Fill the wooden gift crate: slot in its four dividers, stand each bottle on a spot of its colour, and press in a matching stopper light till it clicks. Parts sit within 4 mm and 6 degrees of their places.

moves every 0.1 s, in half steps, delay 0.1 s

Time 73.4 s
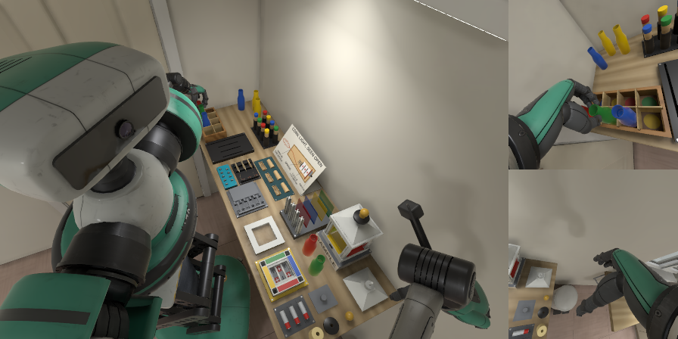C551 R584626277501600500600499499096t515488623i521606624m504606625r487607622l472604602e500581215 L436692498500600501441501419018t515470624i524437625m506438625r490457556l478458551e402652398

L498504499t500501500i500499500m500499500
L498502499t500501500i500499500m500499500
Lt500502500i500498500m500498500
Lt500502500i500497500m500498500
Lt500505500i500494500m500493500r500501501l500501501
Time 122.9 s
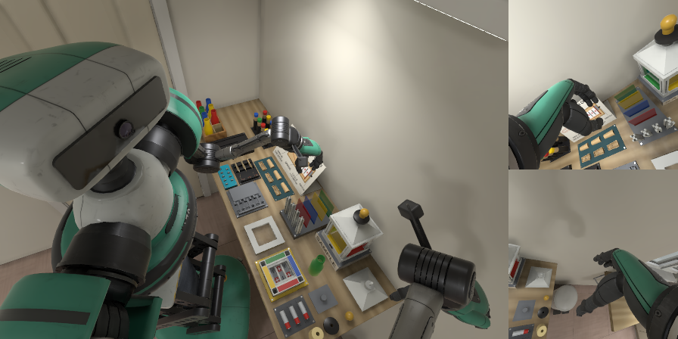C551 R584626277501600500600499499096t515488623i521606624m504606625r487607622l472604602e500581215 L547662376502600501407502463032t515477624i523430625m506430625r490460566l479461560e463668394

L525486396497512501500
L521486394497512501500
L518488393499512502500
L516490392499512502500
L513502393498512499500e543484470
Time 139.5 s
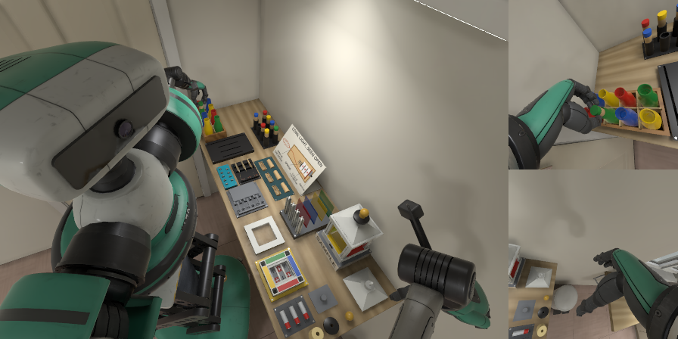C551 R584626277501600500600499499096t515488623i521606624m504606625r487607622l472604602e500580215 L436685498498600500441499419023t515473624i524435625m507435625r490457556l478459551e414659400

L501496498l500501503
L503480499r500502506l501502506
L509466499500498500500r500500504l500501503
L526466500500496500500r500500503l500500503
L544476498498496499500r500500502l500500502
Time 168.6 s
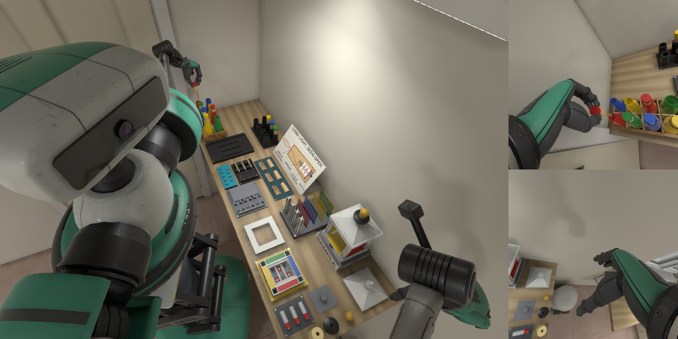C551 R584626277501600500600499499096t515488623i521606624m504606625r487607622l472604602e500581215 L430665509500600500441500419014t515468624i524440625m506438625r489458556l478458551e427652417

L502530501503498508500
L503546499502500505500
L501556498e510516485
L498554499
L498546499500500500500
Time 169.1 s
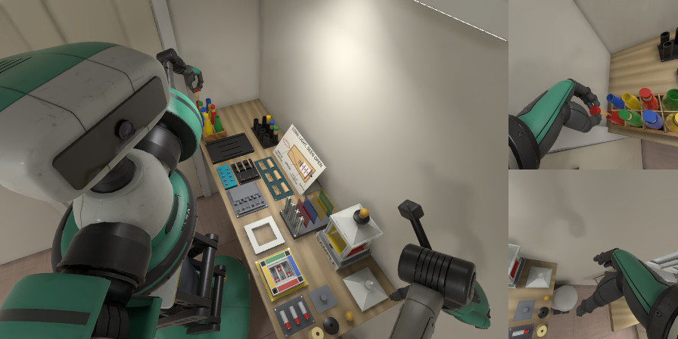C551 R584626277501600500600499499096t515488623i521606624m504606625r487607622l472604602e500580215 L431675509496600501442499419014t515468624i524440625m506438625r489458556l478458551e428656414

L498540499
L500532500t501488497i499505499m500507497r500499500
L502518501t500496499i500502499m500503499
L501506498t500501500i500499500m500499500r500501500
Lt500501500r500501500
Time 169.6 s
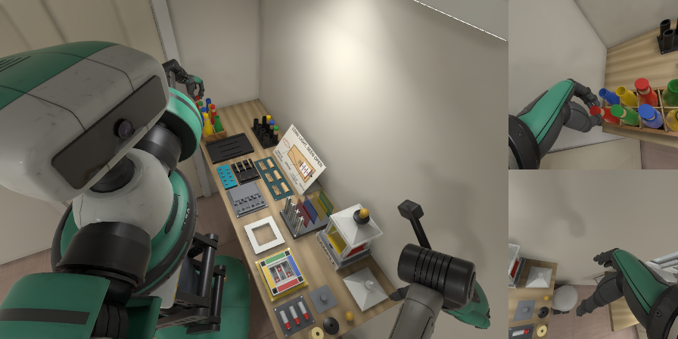C551 R584626277501600500600499499096t515488623i521606624m504606625r487607622l472604602e500580215 L431684509497600501442499419015t515469624i524440625m507438625r490457556l478458551e429658411

L500502500t500501500i500498500m500498500
Lt500502500i500497500m500497500
Lt500504500i500495500m500496500
Lm500496500
Li500497500r500502503l500500503
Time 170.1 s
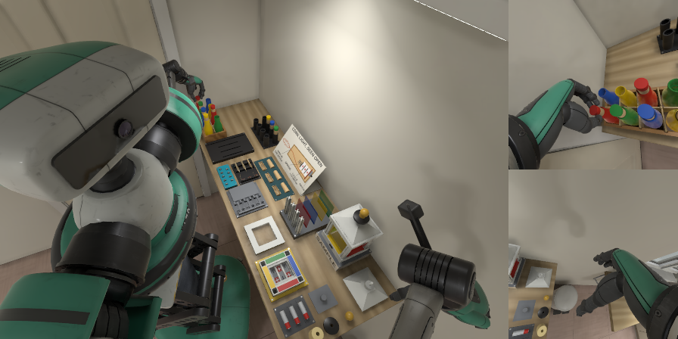C551 R584626277501600500600499499096t515488623i521606624m504606625r487607622l472604602e500580215 L430685509496600501442499419023t515472624i524435625m507434625r490458556l478458551e429658411

L501494498i500498500m500499500r500501506l501502505
L503478497l500501503
L510462496r500500503l501502505
L529462492r500500502
L548470487r500500502
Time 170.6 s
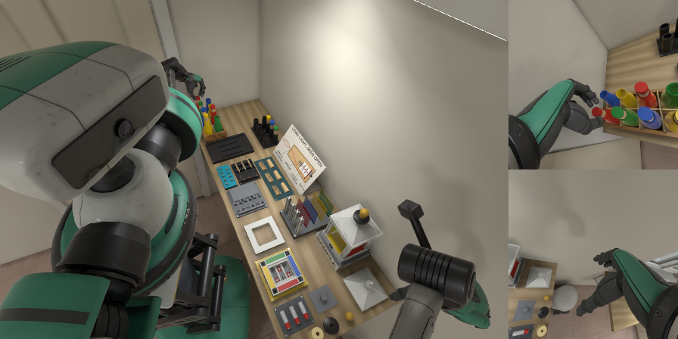C551 R584626277501600500600499499096t515488623i521606624m504606625r487607622l472604602e500580215 L432679508496600502442499419027t515474624i524433625m507432626r490460562l478460557e430658412

L571482479498500499500r500500502l500500502
L589494472r500500502
L599504469r500500502
L602510468499500497500
L601514470
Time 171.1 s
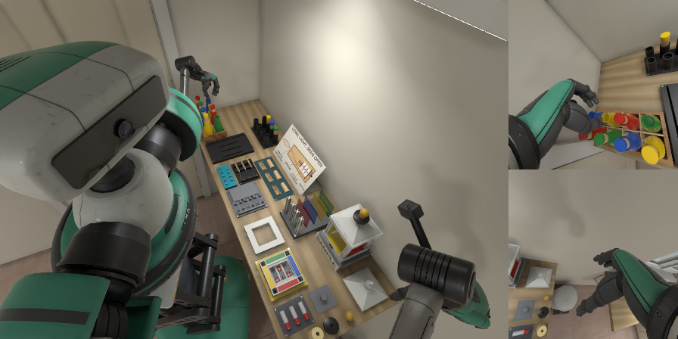C551 R584626277501600500600499499096t515488623i521606624m504606625r487607622l472604602e500580215 L452677502497600501442499419027t515474624i524433625m507432626r490460565l478461559e436662408

L601518470
L602520468499502497500e542516476
L602520468
L601520470
L601522470
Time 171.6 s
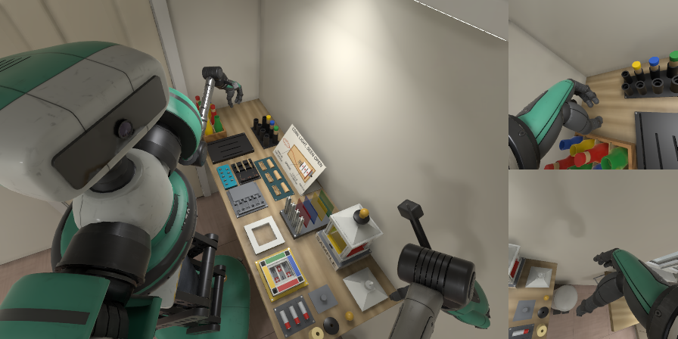C551 R584626277501600500600499499096t515488623i521606624m504606625r487607622l472604602e500580215 L483682492498600500441499419027t515474624i524433625m507432626r490460566l478461560e448667400

L601520470499500497500
L602522468
L602522468
L599520469499502497500
L584516474
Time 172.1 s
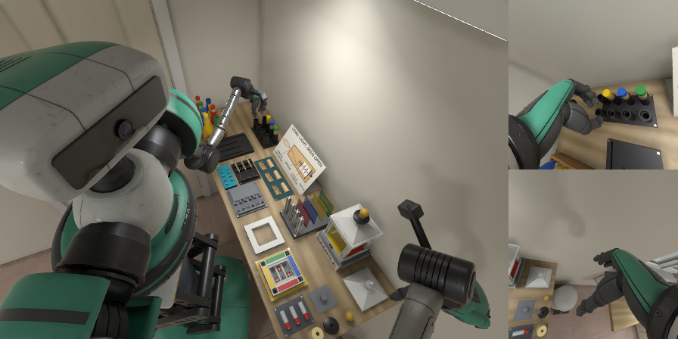C551 R584626277501600500600499499096t515488623i521606624m504606625r487607622l472604602e500580215 L511688483499600500441499419027t515474624i524433625m507432626r490460566l478461560e459668395

L564512481
L534508490
hold
hold
L498498499
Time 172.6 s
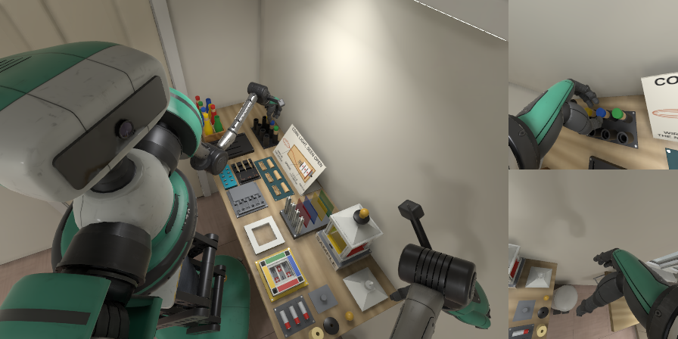C551 R584626277501600500600499499096t515488623i521606624m504606625r487607622l472604602e500580215 L522691480500600499441499419027t515474624i524433625m507432626r490460566l478461560e463667395

hold
hold
hold
L497512501
L497522501
L498526499
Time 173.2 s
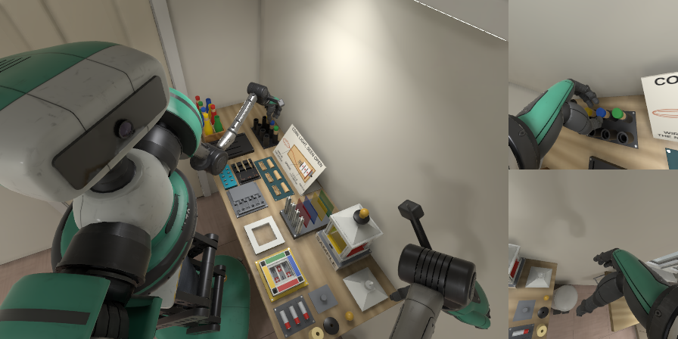C551 R584626277501600500600499499096t515488623i521606624m504606625r487607622l472604602e500580215 L522692480500600499441499420027t515474624i524433625m507432626r490460566l478461560e462668394

L500524500t500498500i500502500m500503500
L500518500t500496500i500504500m500506500
L500510500t500496500
Lt500496500i500504500m500506499
Lt500496500i500504500m500506499
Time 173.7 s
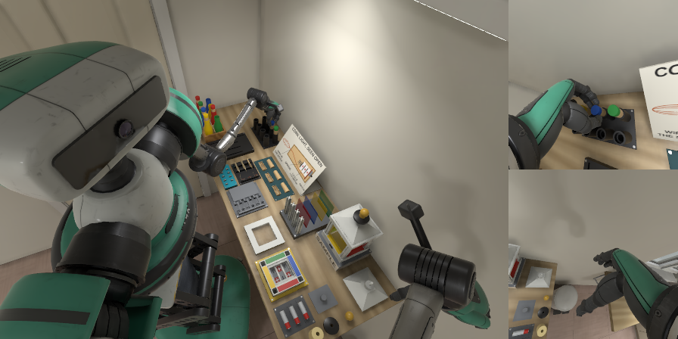C551 R584626277501600500600499499096t515488623i521606624m504606625r487607622l472604602e500580215 L522697480500600499441499420019t515470624i524436625m507437626r490460566l478461560e462668393

Lt500501500i500504500m500501500
Li500504500
L500496500t500493498i499501499m499503498
L500472500t501486496i499503498m499506497r500500497l501500498
L500444500t501485496
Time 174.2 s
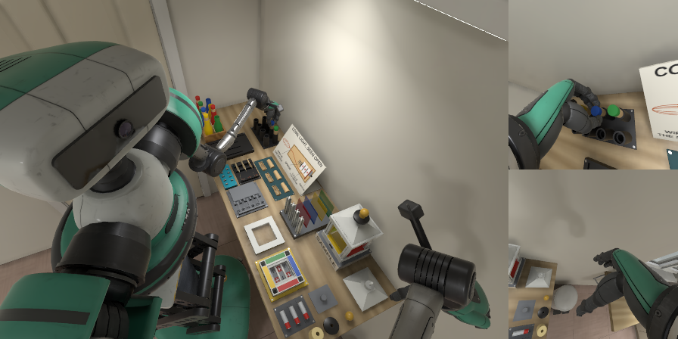C551 R584626277501600500600499499096t515488623i521606624m504606625r487607622l472604602e500580215 L522696480500600499441499420016t515470624i524439625m506439625r490460566l478461559e462668394

L500422500t501488497i499505499m500506498r500500497l501500497
L497412501r500500497
L487420505t500489497i499506499l501500498
L474436511t500488497i499507498m500507497r500500497l501500498
L453450520l500500498
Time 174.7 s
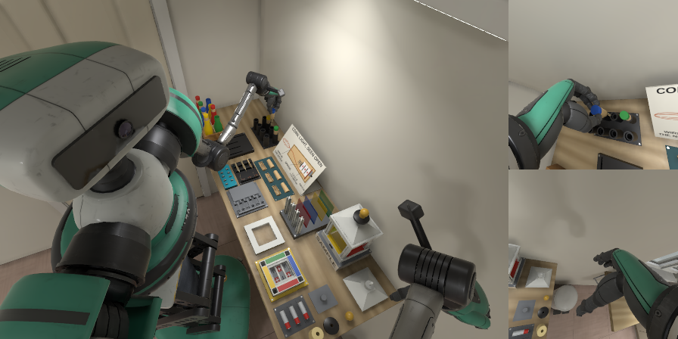C551 R584626277501600500600499499096t515488623i521606624m504606625r487607622l472604602e500580215 L521678480500600500441500419015t516468624i524438625m506439625r490460561l479461556e464665398

L435460527r500499497l500500498
L417470533e481494520
L407478538r500499498l500499498
L404486539
L404488539500498500500
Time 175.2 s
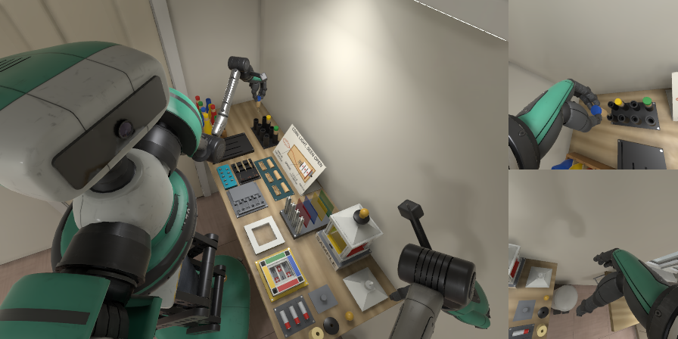C551 R584626277501600500600499499096t515488623i521606624m504606625r487607622l472604602e500580215 L502668488500600499441500420014t516468624i524439625m506439625r490459558l479460553e460663404

L402490538t500486495m500508497r500499499l500499498
L402492540t500485495i498507497
L404492541502500501500t500484495i498508497
L404492539r499499499
L404492539
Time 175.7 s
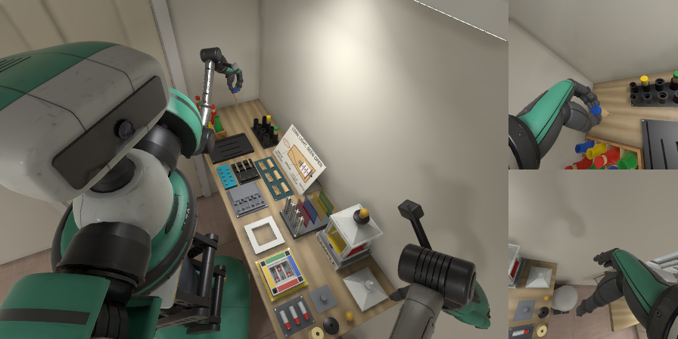C551 R584626277501600500600499499096t515488623i521606624m504606625r487607622l472604602e500580215 L476665499501600500441500419014t515468624i524439625m507439625r490458557l478459551e451660411

L404492539
L402494538
L407498538
L422504533
L441510523502498501500
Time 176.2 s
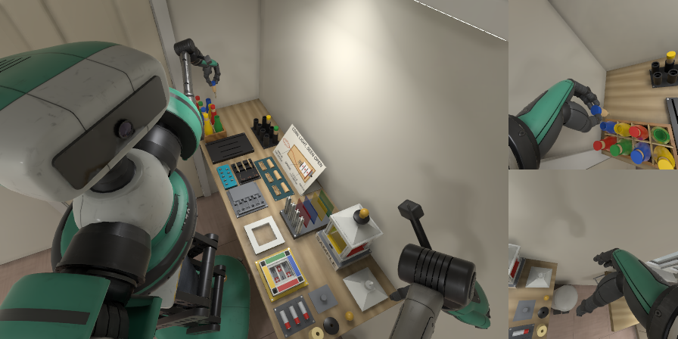C551 R584626277501600500600499499096t515488623i521606624m504606625r487607622l472604602e500580215 L447664511501600499441500419014t515468624i524439625m507439625r489458556l478459551e440652421

L469508513
L490502504
hold
hold
hold
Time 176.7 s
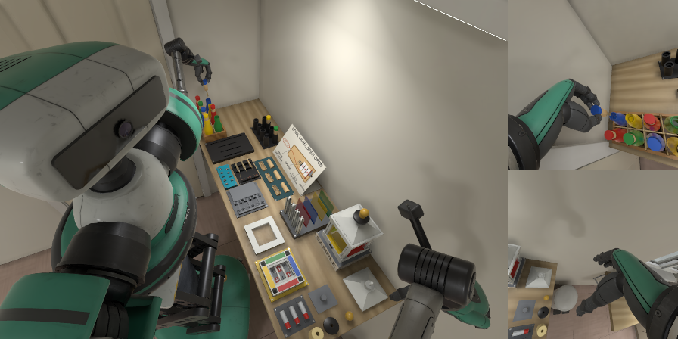C551 R584626277501600500600499499096t515488623i521606624m504606625r487607622l472604602e500580215 L441665514501600500442501419014t515468624i524439625m507439625r489458556l478459551e439651421

hold
hold
L504510500495500502500
L506522502491502505500
L504542502
L500556500
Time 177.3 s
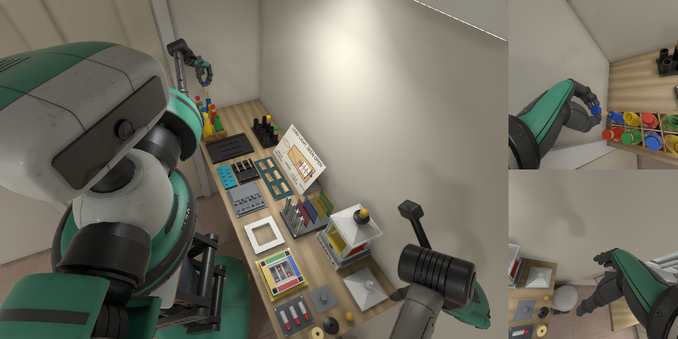C551 R584626277501600500600499499096t515488623i521606624m504606625r487607622l472604602e500580215 L442670514498600496441496419014t515468624i524439625m507439625r489458556l478459551e439651422

L498556499
L500546500
L500540500
L501534498t500489496i499506498m499507497r500499500
L500520500t500496499i500502499m500502499r500499500
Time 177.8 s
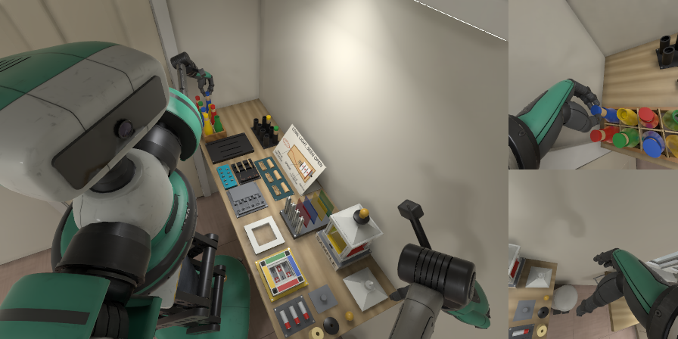C551 R584626277501600500600499499096t515488623i521606624m504606625r487607622l472604602e500580215 L442682514498600496441496419014t515468624i524439625m507439625r489458556l478459551e439653419

L500506500t500501500i500499500m500499500r500501500
Lt500501500i500498500r500501500
Lt500502500i500498500m500498500
Lt500502500i500498500m500498500
L500500500t500504500i500496500m500496500
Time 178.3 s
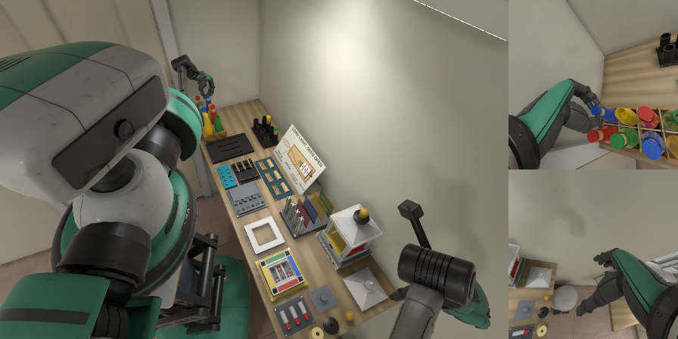C551 R584626277501600500600499499096t515488623i521606624m504606625r487607622l472604602e500580215 L442684514498600497441496419019t515471624i524436625m506437625r490458556l478459551e439654418

Lt500503500i500497500m500495500r500500501l500500501
Lr500500503l500501503
L500496500i500499500m500498500r500501504l501503504
L503482499r500501507l501502505
L508466497l501501503
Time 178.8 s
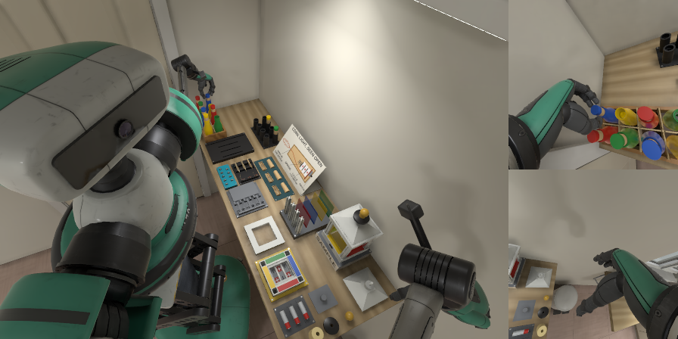C551 R584626277501600500600499499096t515488623i521606624m504606625r487607622l472604602e500580215 L442683514498600496441496419026t515474624i524433625m506432625r490459560l478461554e439654418

L525466491r500501505
L543474485r500500502l500500502
L565488479r500500502
L583496476r500500501
L594506471501500498500l501500502e545524473
